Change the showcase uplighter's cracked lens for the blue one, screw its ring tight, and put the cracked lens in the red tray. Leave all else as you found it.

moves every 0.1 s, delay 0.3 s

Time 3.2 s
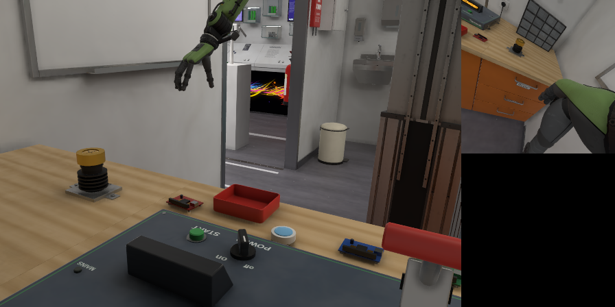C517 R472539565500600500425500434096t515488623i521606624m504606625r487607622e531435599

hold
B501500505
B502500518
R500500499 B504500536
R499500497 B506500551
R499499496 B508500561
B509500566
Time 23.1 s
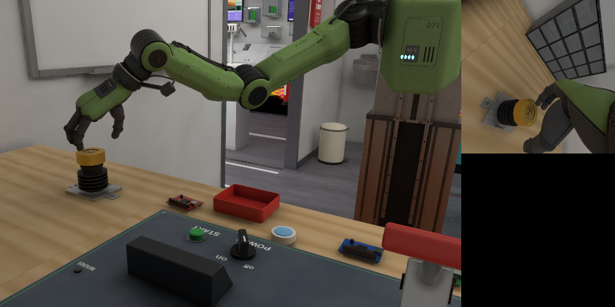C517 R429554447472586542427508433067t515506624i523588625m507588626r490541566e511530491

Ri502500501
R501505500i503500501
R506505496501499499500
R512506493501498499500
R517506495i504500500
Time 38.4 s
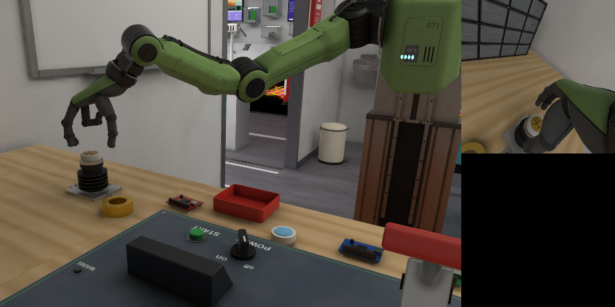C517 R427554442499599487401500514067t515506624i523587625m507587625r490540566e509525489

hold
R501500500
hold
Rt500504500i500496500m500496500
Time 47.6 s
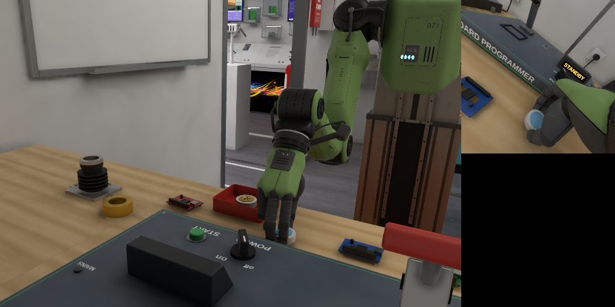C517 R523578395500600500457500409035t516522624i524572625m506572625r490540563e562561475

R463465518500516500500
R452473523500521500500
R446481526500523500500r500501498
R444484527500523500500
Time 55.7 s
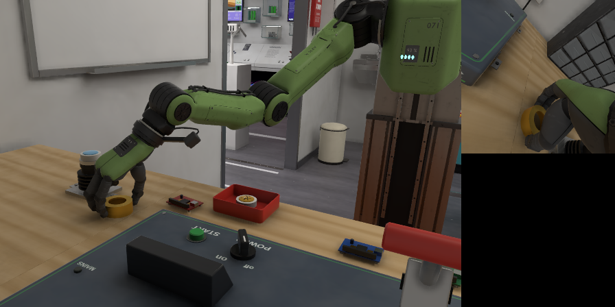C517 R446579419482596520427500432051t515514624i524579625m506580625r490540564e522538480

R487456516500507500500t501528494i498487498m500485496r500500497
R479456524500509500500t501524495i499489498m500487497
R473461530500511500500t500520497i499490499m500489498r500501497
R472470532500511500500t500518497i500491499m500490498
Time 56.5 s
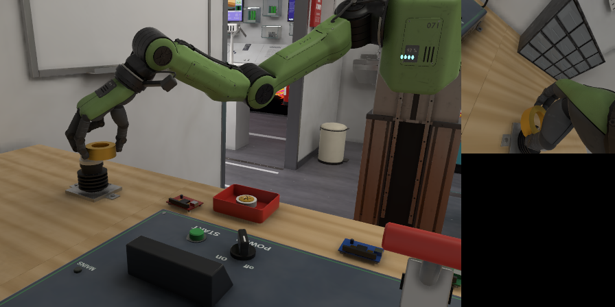C517 R435553432485596523416500446051t515513624i524578625m506579625r490541557e512527483

R495512506500502500500t501525496i499489499m500487497
R500509501t501525495
R501503500
Rt501524496
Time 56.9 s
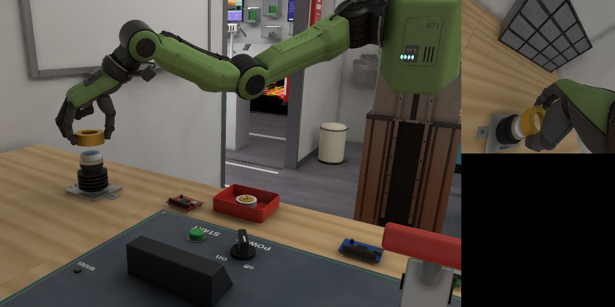C517 R426551443487596524411500455051t515513624i524578625m506579626r490542556e509523487

Rt501523496
Rt501521497i498490498m500488497
R500503501t501519497i498491498m500489497
R500506501t501518498i499492499m500490498
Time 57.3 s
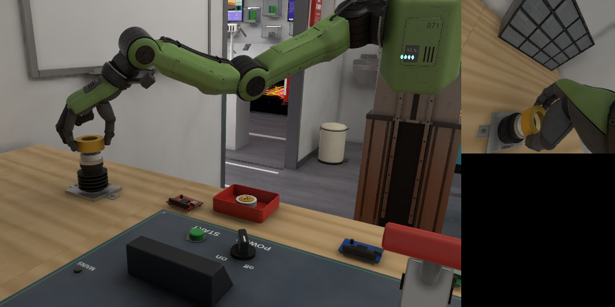C517 R426554443488596524411500455050t515513624i524578626m506579626r490543556e509524487

R500509501t501517498i499493499
R501510500t501516498m500491498
R501510500
R500507499t501516498i499494499
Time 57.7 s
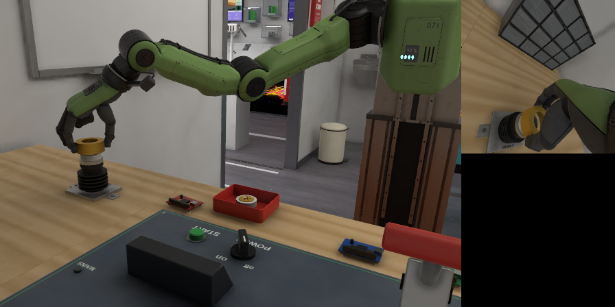C517 R426556443488596525411500455051t515513625i524578625m507579625r490543556e509524487

R500505499t501515498m500492498
R501504500
Rt500515498
R501502501499502499500
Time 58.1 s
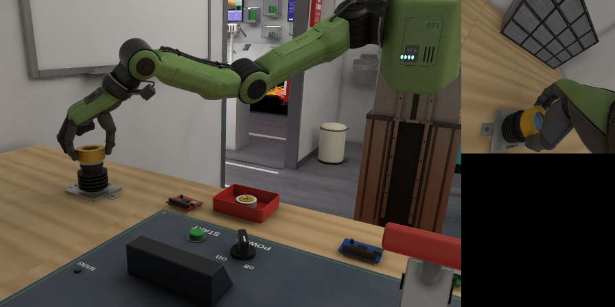C517 R426559443488596524411500455051t515513624i524578625m507579625r490543556e510526488

R499501502493511497500
R499501503487520495500
R499501503484525495500
R499501504483527496500
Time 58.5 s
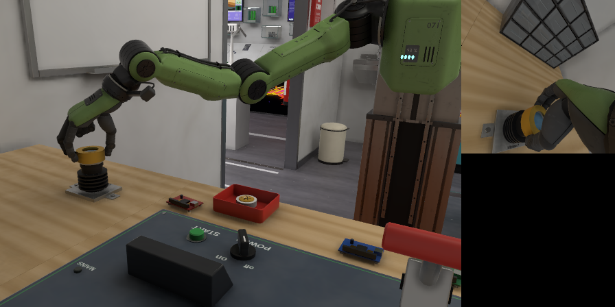C517 R426560443489597523409500458051t514513624i524579625m507580625r490543556e510526488

R500501504483527498500
R501502504483527499500
R501502504482527501500
R502501504483525502500
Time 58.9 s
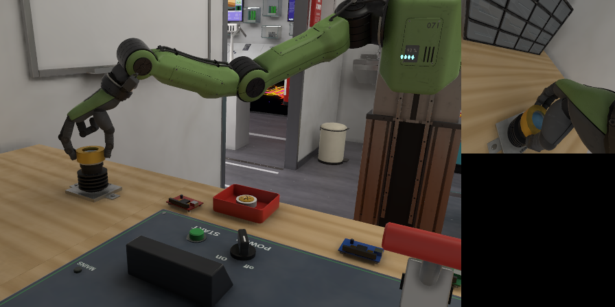C517 R426560443499600501400499494051t514513624i524579625m507580625r490543556e509525488

R502498502489515502500
R501495501
R501494500
hold
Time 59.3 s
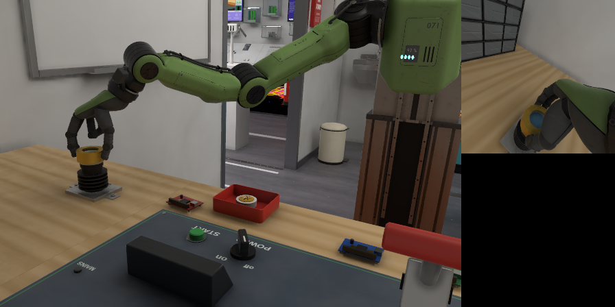C517 R426560444493597478404500529051t515513624i524579625m507580625r490543556e510529492

hold
Rt501507500i500496500m499495500
R501495500t500501500i499500500m500499500
Rt500499500i500501500m500501500
Rt500497500i500503500m500502500
Rt500496500i500503500m500503500
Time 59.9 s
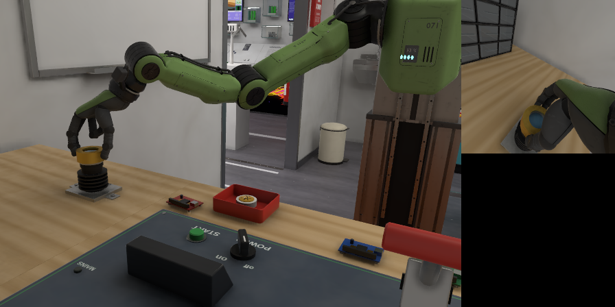C517 R426560444493597477405500531052t515513624i524579625m507580625r490543556e510530493

Rt500494500i500506500m500506500r500499502
Rr500499505
Rm500503500r500499506
Rt500499500r500499506
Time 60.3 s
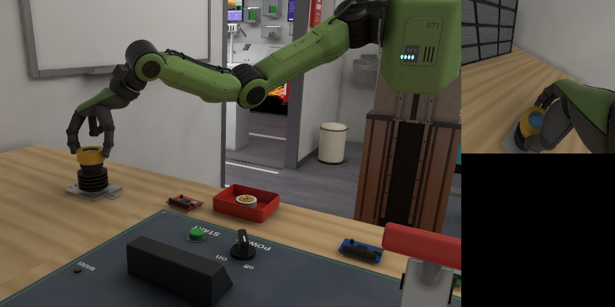C517 R426559444493597477405500531058t515510625i524583626m507583626r490543556e510530493

Rr500499505
R500495501505495499500r500499504
R499487503513485497500
R499483504519476496500
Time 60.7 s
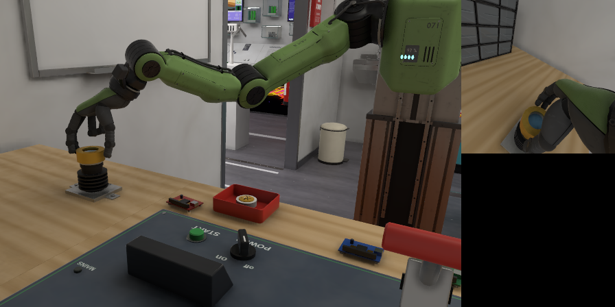C517 R426559444493597477405500531067t515506624i524587625m507588626r490541562e510530493

R501485503521472496500
R504489501521470498500
R506493500520470500500
R507496500520470502500
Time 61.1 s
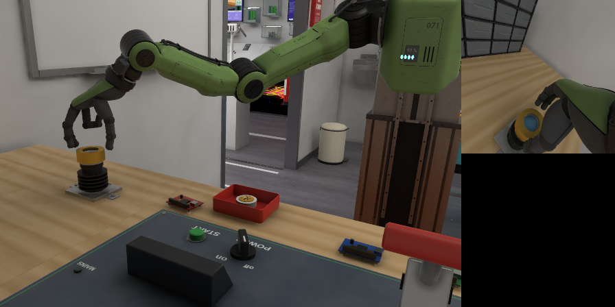C517 R426554445499600492401500512067t515506624i524587625m507588626r490540566e508525491

R507498499520469504500
R506501498519469507500
R506505498519470509500
R504509499514478508500
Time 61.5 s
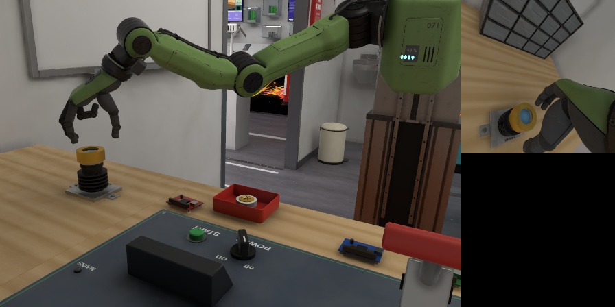C517 R428551447497597522405504468067t515506624i524587625m507588626r490540566e508522488

R502511499507489504500
R500509500
R500506500
hold
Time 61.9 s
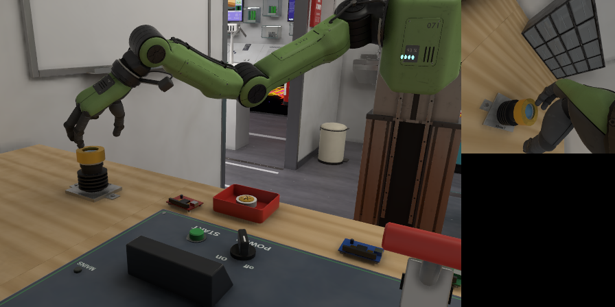C517 R429552447473587541425508434067t515506624i524587625m507588626r490540566e510529491

hold
R495505506500502499500
R491505512501504499500i502502500
R494505518501506498500
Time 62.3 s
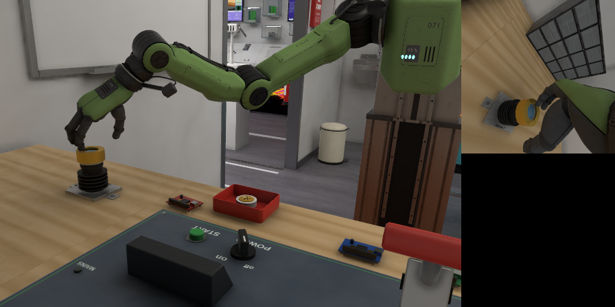C517 R429553447470586541427508432067t515506624i522586625m507588626r490540566e511530491

R501505520501508498500i502502500
R509506519501508499500
R514506516501507499500
R518505511501505498500
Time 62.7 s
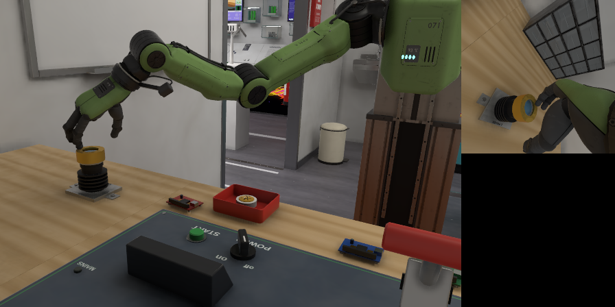C517 R427553450472586542424507435067t515506624i524587625m507588626r490540566e510530493

R521505505501503498500i502494501
R521505497501500498500i502493501
R518505491501498498500i502493501
R512505487501495498500i503493501
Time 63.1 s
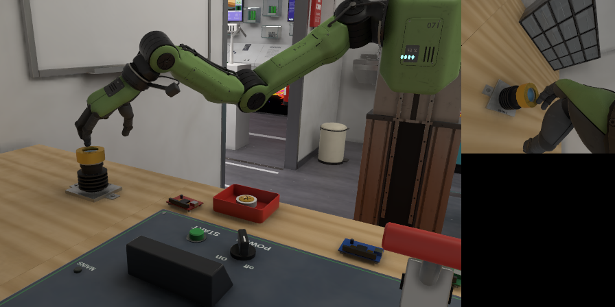C517 R432554456476586544419507442070t515506624i523593625m507588626r490540566e511534499

R507505484501494498500
R500505482501493498500i503493501
R494505482501493498500i503493500
R489505483501495498500
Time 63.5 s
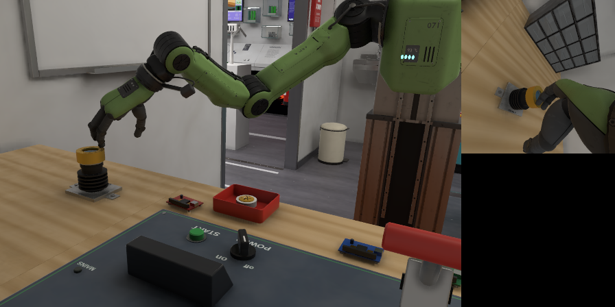C517 R439554453474586543421506439068t515506624i523590625m507588626r490540566e513538499

R485505487501496498500i504499500
R481505493i504504500
R480505499i503508500
R481506507501502498500i502509500
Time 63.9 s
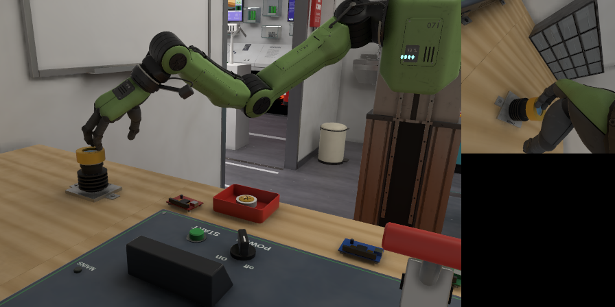C517 R437554447470586541426507433064t515506624i523580625m507588626r490540566e513536494

R484506514501504499500i501509500
R490506519501506499500i500508501
R496507521501507499500
R504507520501508499500i500504500
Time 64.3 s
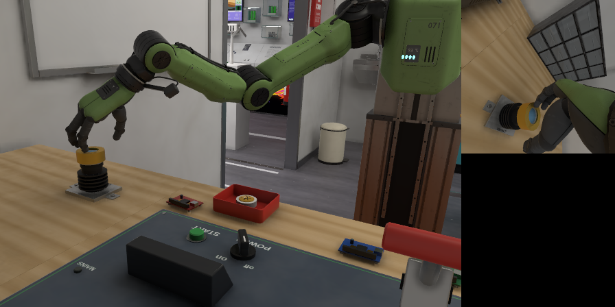C517 R429553445470586541428508431065t515506625i526583625m507588626r490540566e511530490

R510507519501508498500
R515506516501507498500i500498500
R519505511501505498500i501494501
R522505503i502490501
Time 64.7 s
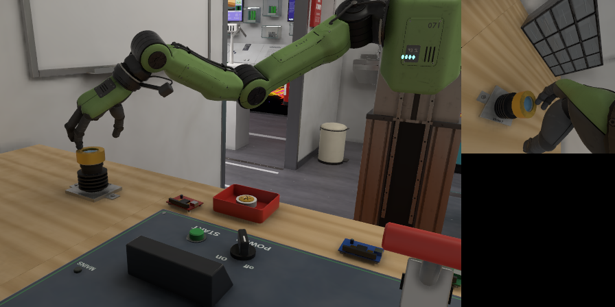C517 R428554452473586543422507437069t515506625i525592625m507588626r490540566e510531494

R521504496501499498500i503489501
R516504490502496498500i503491501
R511505486501495498500i502492501
R505505483501494498500i502492500
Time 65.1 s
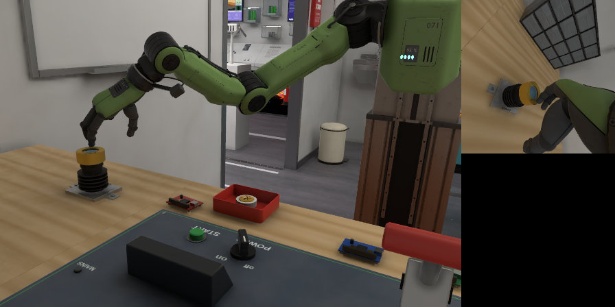C517 R435554456476586544418506443070t515506624i522594625m507588626r490540566e511536500

R500505481501493498500i503493500
R493505482501494498500
R487505484501495498500
R482505490501496498500i503501500
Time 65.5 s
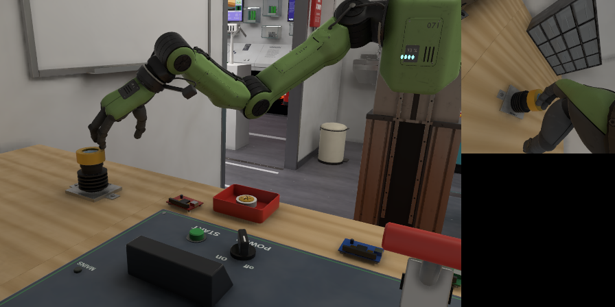C517 R439554451473586543422507437067t515506624i522587625m507588626r490540566e513538498

R480505496i503505501
R480506503i502508501
R481506510501503499500i501509501
R486507516501505499500i500508500
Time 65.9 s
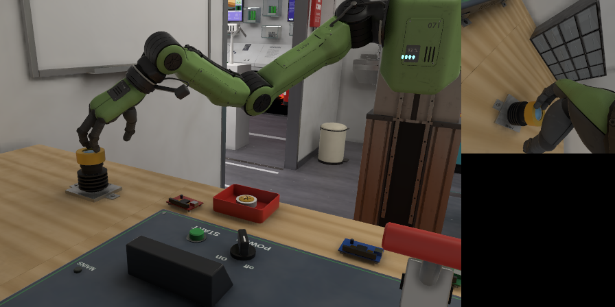C517 R435554445470586541428508431063t515506624i525578625m507588626r490540566e513534492

R491507520501506499500
R499507521501507499500i500504500
R506506521501508499500i500502500
R512506519501508498500
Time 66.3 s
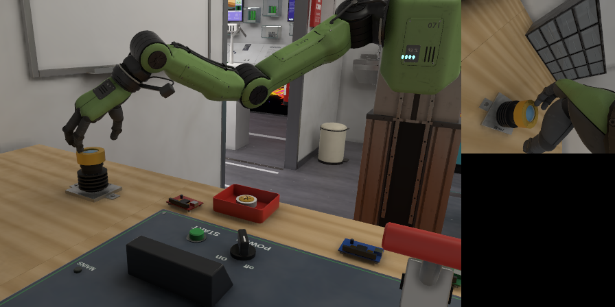C517 R428554447471586541427507433066t515506625i525587626m507588626r490540566e510529491

R516506515501507498500i501496500
R520505508i502492501
R522504501i503491501
R520504493501499498500i503491501
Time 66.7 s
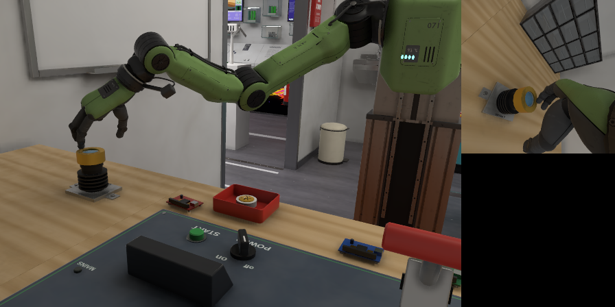C517 R430554454475586544420507440071t515506625i523595625m507588626r490540566e510532497

R515505488501496498500i503493500
R509505485501494498500i503494500
R504505483501493498500
R498505482501493498500i503495500
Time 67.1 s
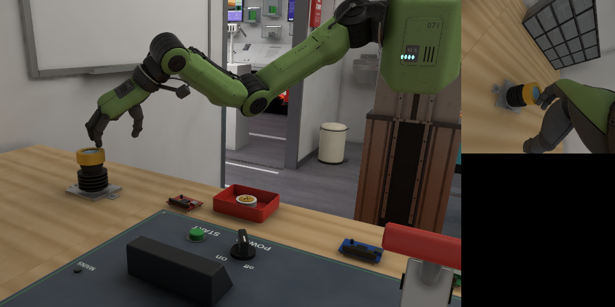C517 R438554455475586544419507442068t515506624i523589625m507588626r490540566e512537500

R492505482501494498500
R487505485501495498500
R483505489i504501501
R480505496i503505501
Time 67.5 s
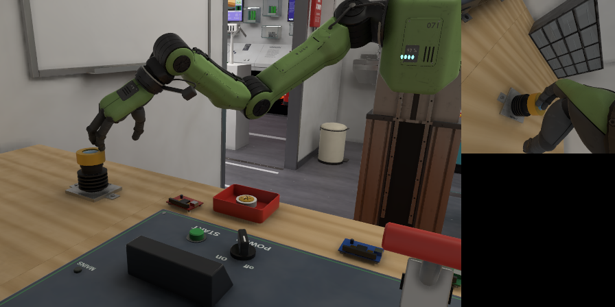C517 R439554449471586542425507435066t515506624i522585625m507588626r490540566e513537497

R479505503i502508501
R483506512501503499500i501508501
R489506516501505499500i501508500
R494507514
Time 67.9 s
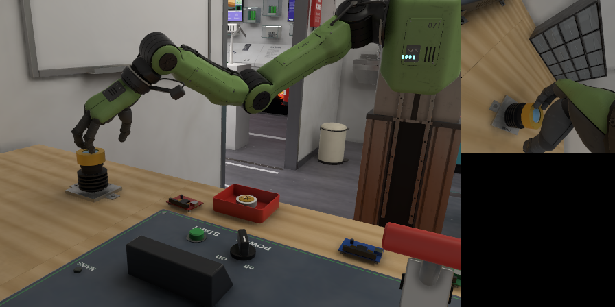C517 R432554444470586541428507431063t515506625i525580625m507588626r490540566e512532491

Ri499504500
Ri499503500
Ri499502500
R498505504500503498500t500499500i499503500m500502500
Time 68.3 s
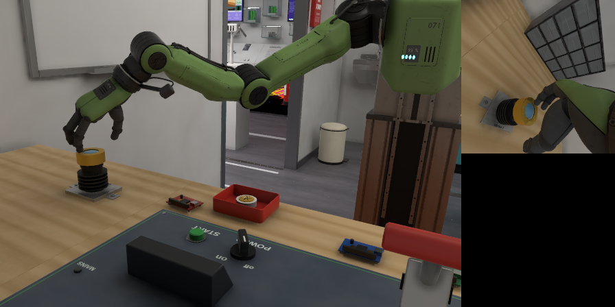C517 R428554448471586541426507433067t515506625i526588625m507588626r490540566e510530491

R497499501496507496500
R495494496490513494500t500499500
R495498490484519494500i499500500
R497508487481521495500i500498500
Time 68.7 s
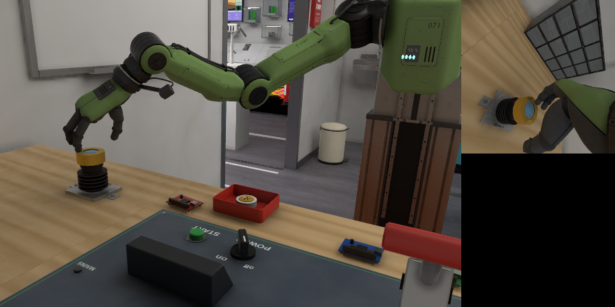C517 R428554448472587541425507434068t515506625i524590625m507588626r490540566e510530492

R499518491487514498500i500497500
R499521497i500498500
R499515500499501500500
hold
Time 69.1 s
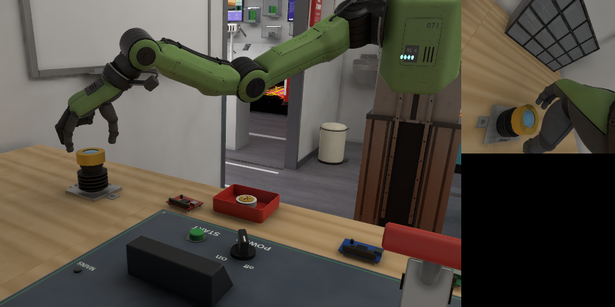C517 R426555444487595527412502453071t515505625i524591626m507590626r490540566e509525488

hold
hold
Rt500503500i500496500m500496500
Rt500511500i500488500m500488500
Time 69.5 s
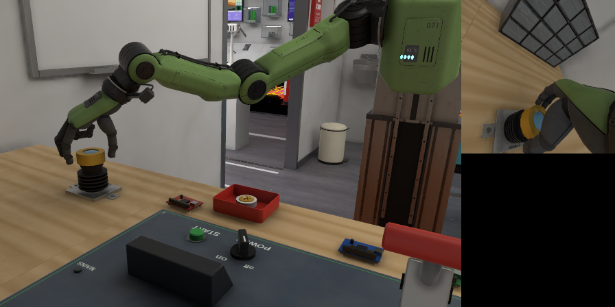C517 R426561443489597523409500458070t515505625i524589625m507590626r490540566e510526488

Rt500511500m500488500
R501500500t500500499i500501500m500499500
Rt501512499i500497500m499496499r500500499
Rt502530494i499487498m499487496r500500497
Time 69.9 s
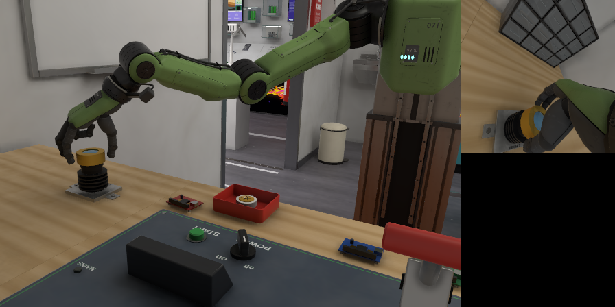C517 R426561443489597523410500457061t515508625i524584626m507585626r490540566e510526488

Rt504546485i498476495m499477492
Rt504543486r500500497
R499499500499502499500i498478495m500477493r500500497
R499499501493510497500t502537489i498480496m500479494
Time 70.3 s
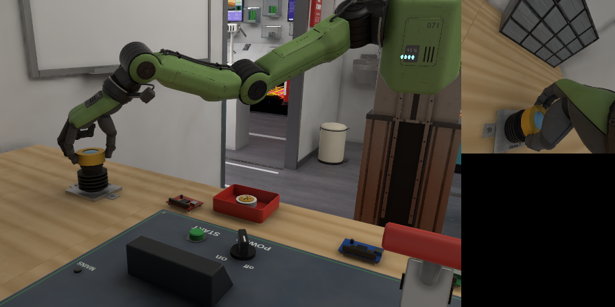C517 R426561443489597523410500457051t515515624i524580625m506580625r490540564e510526488

R498499502487520496500t502532492i498484497m500483496r500500497
R498499503484526496500t503525495i498488499m499486498
R499499504483527497500t506519497i499492499m499490498r500501497
R500500505483527499500t507514498i499495499m499492499
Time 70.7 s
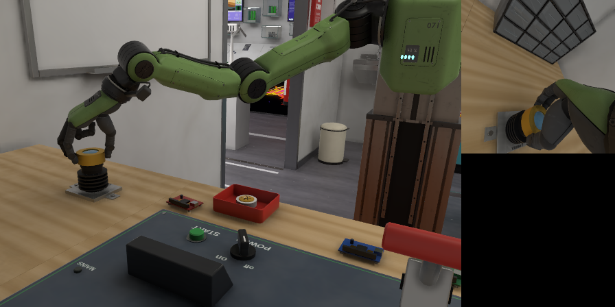C517 R426561443494598518406500467050t512515624i524578625m507580625r490540561e510525487

R500500505483527500500t509511499i499496499m499493499r500501498
R501500505482526501500t509510499r500501499
R502500505483524503500t508516498i498494499m499489498r500501499
R502501504489516502500t508525496i498489499m500486497
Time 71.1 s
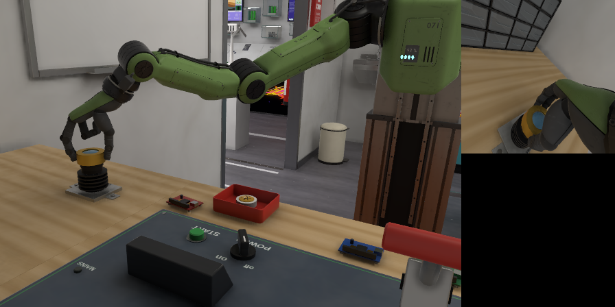C517 R426561443499600494400499505051t511514624i525578625m507581625r490541557e509526489

Rt505531493i498485498m499483496r500501500
Rt505531493m499482496
Rm499483496r500501500
R501500502499502501500t506528494i498486498
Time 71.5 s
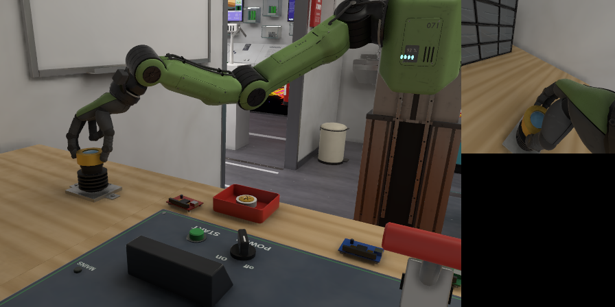C517 R426561443492597475405500532050t515514624i524579625m507580625r490542556e510531493

R502501503491509504500t506526495i498487498m499484496
R503501504485516506500t506524496i498489499m499486497
R503501504488512504500t508522496i497490498m499487497
R503501504495506502500t510520497m499488497
R502501503t511518498i497491499
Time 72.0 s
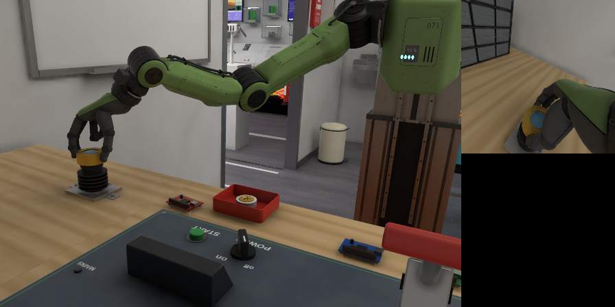C517 R426561443487595471407499537050t513515624i525578625m507581625r490543556e511533495

Rm498485497
Rt507515498i498492499m499488498
Rt502505500i500497500m500496500
Rt499500500i500501500m500501500
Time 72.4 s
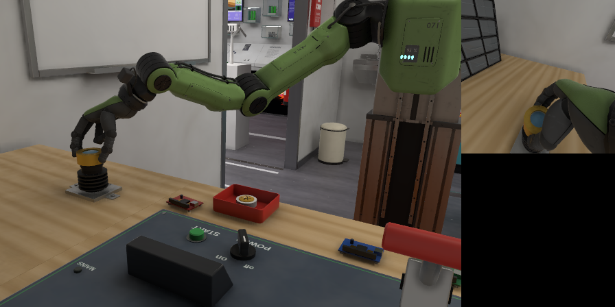C517 R426561443480590462411500546050t513515624i524579626m507582625r490543556e512536499

Rt499498500i500502500m500502500
Rt499497500i500503500m500503500
Rt499496500i500504500m500504500
Rt501490500i499510500m499508500r500498504
Rt502492500i499508500m499505500r500499505
Ri499504500r500499505
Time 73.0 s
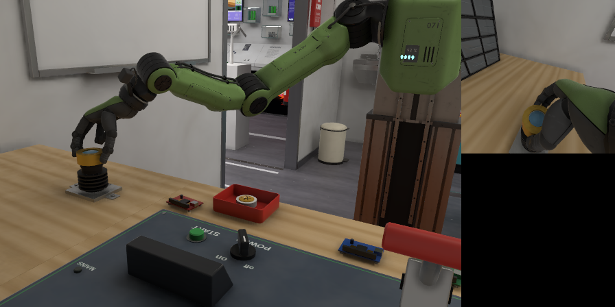C517 R426561444480590462412500547056t513512624i525582626m508584626r490543556e512536499

Rr500499505
R500497500501499499500t501500500r500499504
R500485500505497498500i500500499m499499499r500499504
R500471500509493496500
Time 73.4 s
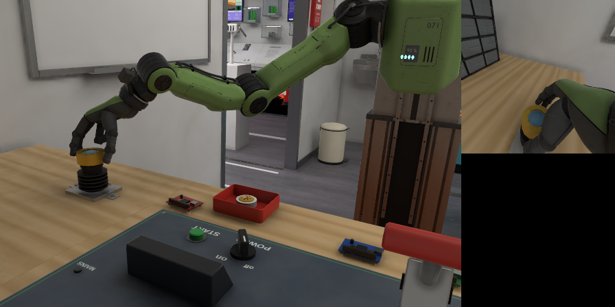C517 R426561444480590462412500547072t514504624i524591626m507591626r490542561e512536499

R501458502514488495500
R504451506517484494500
R507453512517483494500
R509459516516483495500
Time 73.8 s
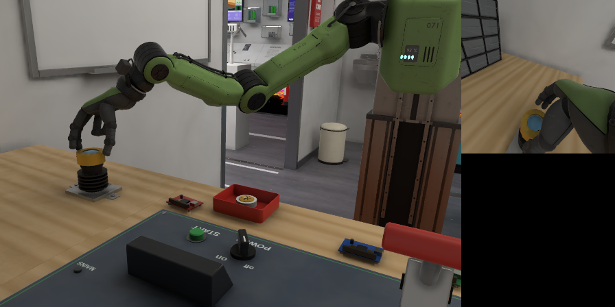C517 R426555444485593468410500543071t515504624i524590625m506590625r490541566e510532496

R510468518514486497500
R509477517511490498500
R506488510506495499500
R502496503502498500500
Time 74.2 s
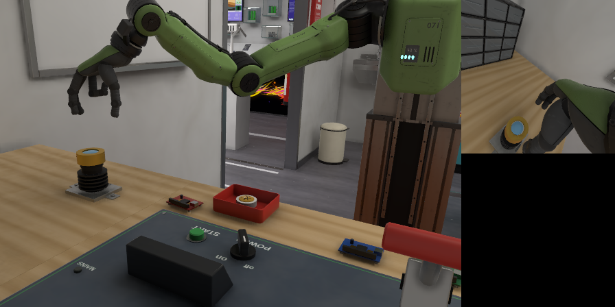C517 R429536449498599490402500520071t515504624i524590625m506590625r490541566e506521492

hold
R500501500
hold
hold
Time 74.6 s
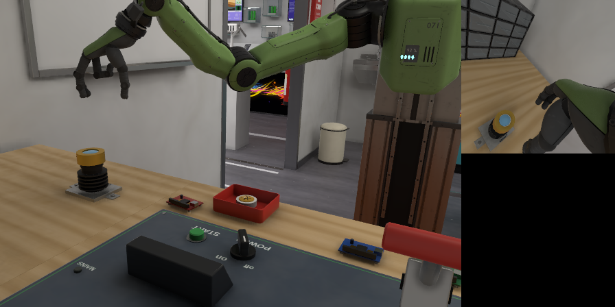C517 R432530454500600500401500510071t515504624i524590625m506590625r490541566e505519494

hold
hold
hold
hold
